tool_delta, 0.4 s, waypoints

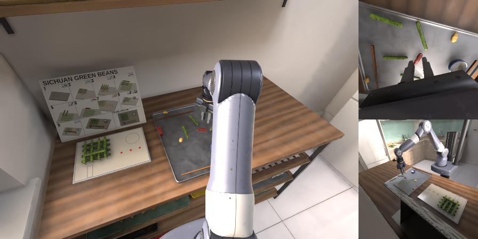R 135 598 617, 0 100 -1, 76 0 -65, 23. Base. Camera 674, 0 70 72, 100 0 0

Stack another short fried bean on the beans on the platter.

R549529514500501492500 B500500500
